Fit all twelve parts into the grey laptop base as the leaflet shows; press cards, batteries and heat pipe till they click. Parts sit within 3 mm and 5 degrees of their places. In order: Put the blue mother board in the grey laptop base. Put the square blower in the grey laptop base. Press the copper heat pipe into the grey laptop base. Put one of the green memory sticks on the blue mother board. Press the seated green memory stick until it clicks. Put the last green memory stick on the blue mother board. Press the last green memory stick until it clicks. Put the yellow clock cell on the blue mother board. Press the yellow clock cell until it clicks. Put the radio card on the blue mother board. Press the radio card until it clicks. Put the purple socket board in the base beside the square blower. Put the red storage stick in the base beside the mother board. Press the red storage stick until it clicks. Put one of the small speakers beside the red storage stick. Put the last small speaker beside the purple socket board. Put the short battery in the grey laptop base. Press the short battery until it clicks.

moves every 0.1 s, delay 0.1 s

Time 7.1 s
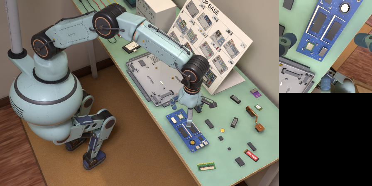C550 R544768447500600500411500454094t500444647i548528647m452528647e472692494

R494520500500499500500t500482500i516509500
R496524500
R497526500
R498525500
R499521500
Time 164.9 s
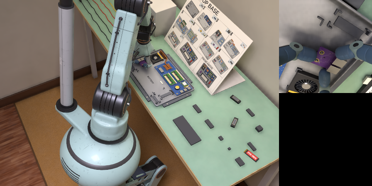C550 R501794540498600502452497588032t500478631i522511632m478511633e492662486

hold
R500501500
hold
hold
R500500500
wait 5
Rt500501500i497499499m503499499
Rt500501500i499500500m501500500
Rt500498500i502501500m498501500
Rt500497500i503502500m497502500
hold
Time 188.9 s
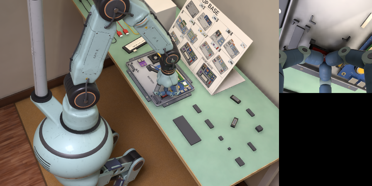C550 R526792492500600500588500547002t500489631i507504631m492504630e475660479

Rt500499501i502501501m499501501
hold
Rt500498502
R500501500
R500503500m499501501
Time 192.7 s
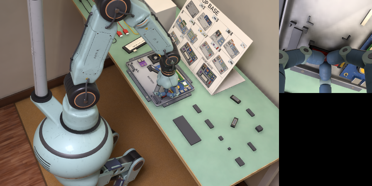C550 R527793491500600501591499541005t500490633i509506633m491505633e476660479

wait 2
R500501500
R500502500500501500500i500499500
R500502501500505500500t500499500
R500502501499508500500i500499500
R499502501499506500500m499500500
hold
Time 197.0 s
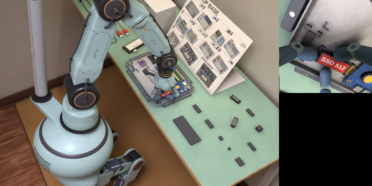C550 R523794490500600500584500554026t500479633i518510632m482511632e475660479

Rt500500499i499500500m501499500
R500500500t500503499i497499498m503499498
Rt500505498i496498497m504499497
Rt500505498i495497497m505498497
Rt500506498i495497497
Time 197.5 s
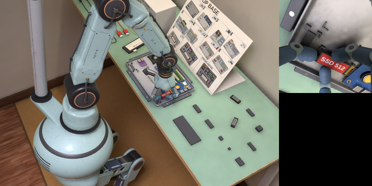C550 R524794490500600500584500554023t500478633i516509632m484509632e475660479

Ri494497497m506497497
Rt500506497
hold
hold
hold
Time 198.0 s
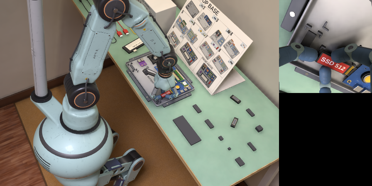C550 R523794490500600500584500554022t500479633i516509632m485508632e475660479

hold
hold
hold
Ri494498497
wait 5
Rm505498497
hold
hold
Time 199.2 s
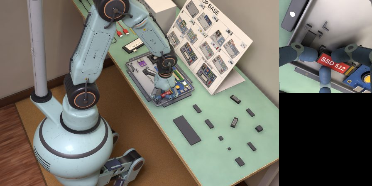C550 R523794490500600500584500554022t500479633i516509632m485508632e475660479

hold
hold
Rt500506496
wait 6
Ri494498497
hold
hold
hold
hold
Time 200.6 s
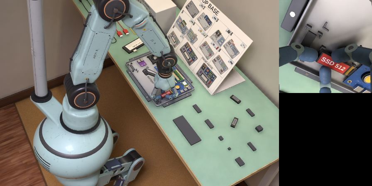C550 R523794490500600500584500554022t500479632i516509632m485509632e475660479

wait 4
Rt500506496
Rm506498497
hold
hold
hold
R501499501i494498497
R501497501
R501495501500502500500m505499497
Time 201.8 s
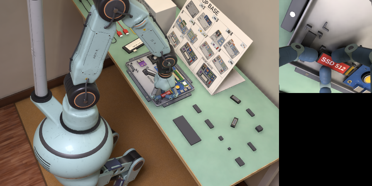C550 R523794490500600500584500554022t500479632i516509632m485509632e475660479

R499496501500506500500t500500501i496498498m504499498
R499498500500507500500
hold
hold
hold
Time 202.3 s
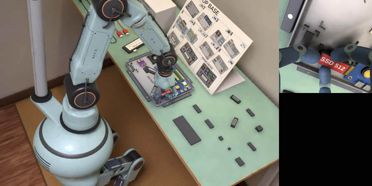C550 R523793490500600500588500548019t500482631i516508632m485508632e473659479

R500500500500500501500
R500502501499500503500
R501503501498501503500
R501504500
R500504500500500501500
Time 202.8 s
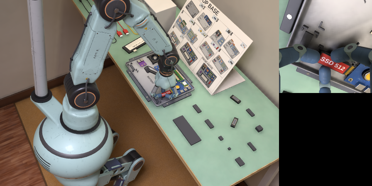C550 R523793490497600499588503548019t500482631i516508632m485508632e475660479

R500504500
R500503500
R500500500
hold
hold
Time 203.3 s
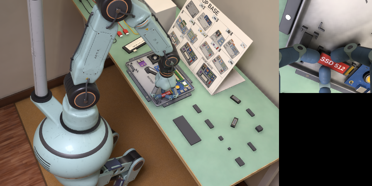C550 R524794490496600499588504548019t500482631i516508632m485508632e476661480

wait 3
Ri497499498m503499498
Ri498500499m501500499
Rt500499500i501500500m499500500
Rt500497500i502501500m498501500
Rt500495500i504502500m496503500
Ri504503500m496503500
Rt500497500i504503500m496503500
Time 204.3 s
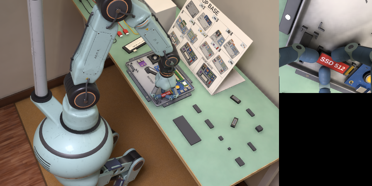C550 R524794490496600499588504548023t500480631i517508632m483509632e476661480

Rt500498501
hold
Rm499501501
R500499500m499501501
R500497500
R500495500
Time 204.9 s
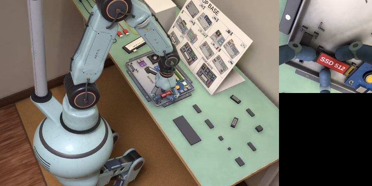C550 R524794490496600499588504548032t500476632i521511632m479511632e476661480

R500495500
Ri500501500
R504499502501500498500
R509500505501500496500
R508500504501500497500
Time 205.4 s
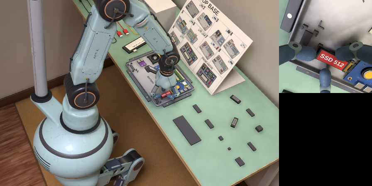C550 R524793490497600499588503548032t500476632i521512632m479512633e475660479

R504500502
hold
hold
Rt500502500i498499500m502499500
Rt500512500i490494500m511494500
hold
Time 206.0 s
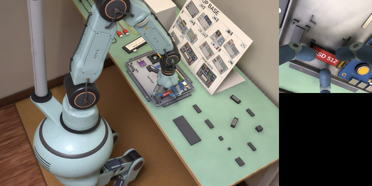C550 R526793492500600500588500548031t500477632i521512632m479511633e475660480

Rt500510500i490494500m510495500
Rt500501498i495497497m505497496
Rt500498500i499500500m501499500
Rt500502498i495497496m506497496
Rt500511493i485491488m515491488
